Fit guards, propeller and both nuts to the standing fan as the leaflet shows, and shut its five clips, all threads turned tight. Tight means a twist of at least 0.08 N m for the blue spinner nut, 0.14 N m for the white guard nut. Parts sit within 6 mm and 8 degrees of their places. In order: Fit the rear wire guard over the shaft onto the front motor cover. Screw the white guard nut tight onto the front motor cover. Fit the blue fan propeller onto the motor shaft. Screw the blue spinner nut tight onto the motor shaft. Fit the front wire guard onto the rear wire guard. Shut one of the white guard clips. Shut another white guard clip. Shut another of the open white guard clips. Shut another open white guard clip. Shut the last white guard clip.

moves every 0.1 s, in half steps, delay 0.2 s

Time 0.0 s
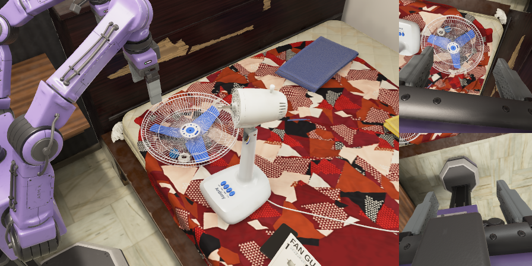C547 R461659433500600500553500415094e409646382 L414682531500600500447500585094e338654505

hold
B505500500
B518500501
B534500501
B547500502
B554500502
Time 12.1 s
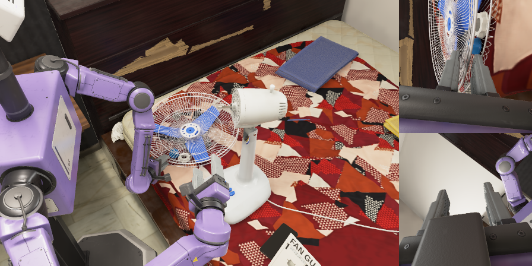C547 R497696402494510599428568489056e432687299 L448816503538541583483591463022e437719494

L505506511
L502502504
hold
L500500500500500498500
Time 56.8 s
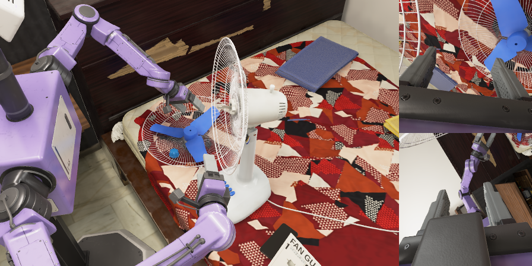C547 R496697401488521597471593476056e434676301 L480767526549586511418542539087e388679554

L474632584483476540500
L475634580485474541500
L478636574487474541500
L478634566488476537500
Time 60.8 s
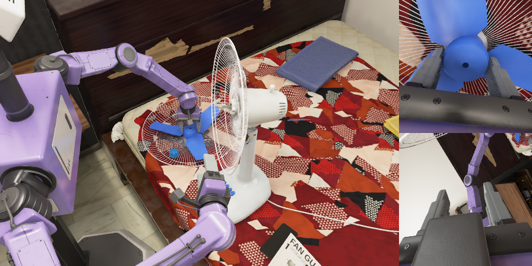C547 R496697402488521597471593476056e434676301 L471826553500600501400500505068e418708536

L480426431501482472500
L471424402502476466500e440416552
L467424380500474464500e437432543
L467424365502472462500e433456537
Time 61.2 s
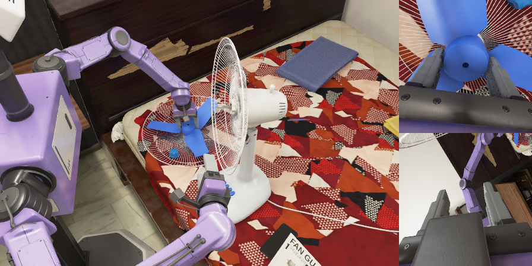C547 R496697402488521597471593476056e434676301 L470814548510599504400510500068e413695544

L473422362502474462500e436478529
L481420365504474460500e449496520
L490416372504472460500e466502512
L495414383504468460500e488510503
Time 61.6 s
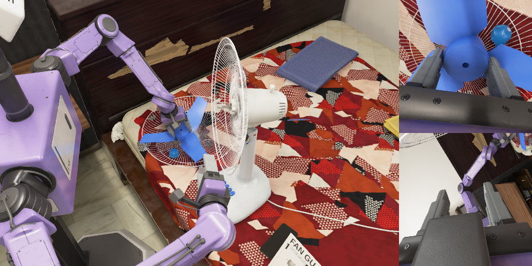C547 R496697401488521597471593476056e434676301 L465804531525597508404526488068e403687550

L498412391502466460500
L501414400501464460500
L504412408497462459500
L508414414495462459500
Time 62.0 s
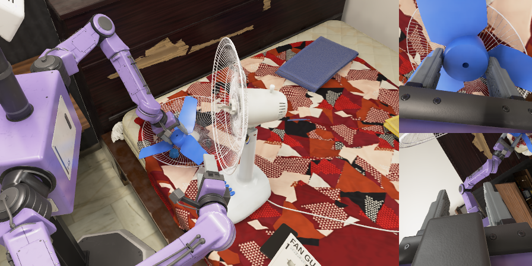C547 R496697401488521597471593476056e434676301 L463790510543588517416547473068e399687551

L511412421493464459500
L514412427491466459500
L518408432489468458500
L521406438487470458500
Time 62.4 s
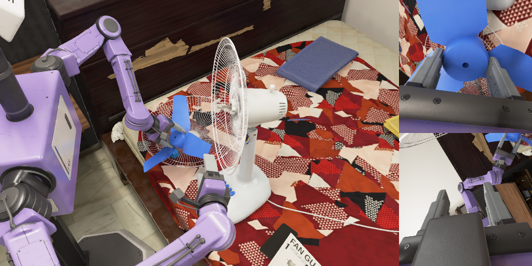C547 R496697401488521597471593476056e434676301 L465777497557578525435562456068e405688549

L527404443485472458500
L530404447483474456500
L534402451481478456500e541490472
L537400456479482455500
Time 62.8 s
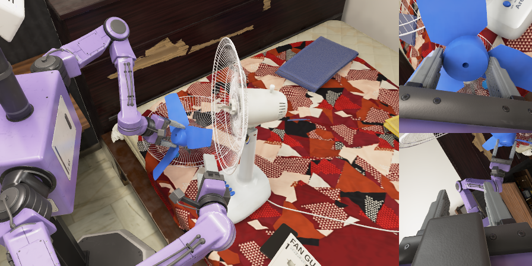C547 R496697401488521597471593476056e434676301 L467764489567568530455570444068e414687544

L540400462475486455500
L542400468473488453500
L545402473471492454500
L547402477471494454500
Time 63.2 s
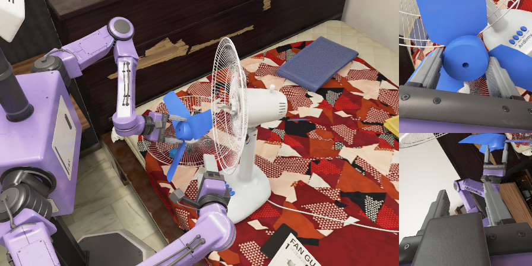C547 R496697401488521597471593476056e434676301 L474747481580552531481570431068e420685540

L550404482469498456500
L550408487466502458500
L551412492466504458500
L553420496464506460500
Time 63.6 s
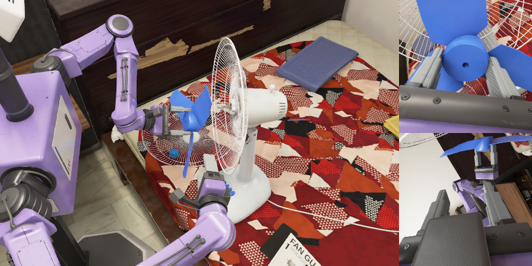C547 R496697401488521597471593476056e434676301 L481733478589537527499561420068e420682540

L552430500464506462500
L548446503463504468500
L534464504472502477500
hold
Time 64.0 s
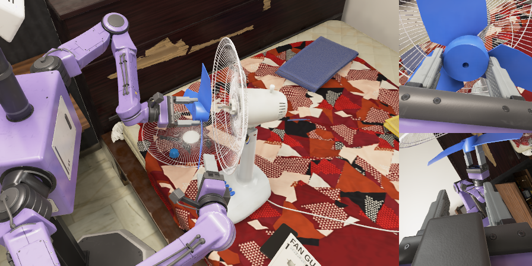C547 R496697401488521597471593476056e434676301 L489721477596521519508544410068e416682543

hold
hold
hold
hold
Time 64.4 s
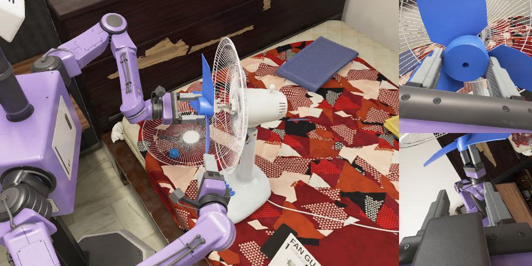C547 R496697401488521597471593476056e434676301 L493718477597516516510534407068e414683544

L508502501
L516504502
L522504502
L522504502
L516502502
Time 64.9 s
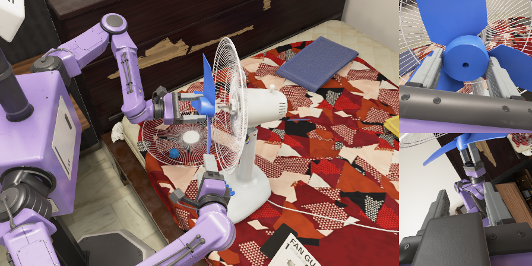C547 R496697401488521597471593476056e434676301 L494718478597515516510534407068e414683544

hold
hold
hold
L502500500
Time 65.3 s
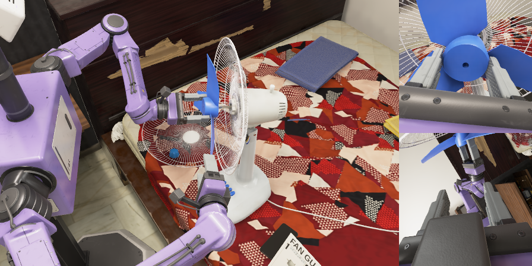C547 R496697401488521597471593476056e434676301 L496718478597516516510534407068e415683544

L506500501
L510500501
L510500501
L508500501
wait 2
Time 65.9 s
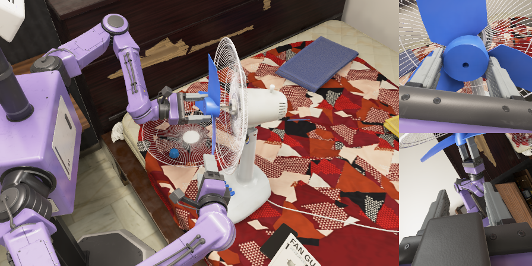C547 R496697401488521597471593476056e434676301 L498719478597516516510534407068e415683543

hold
L498500502
L492500501
L494500501
L498500502
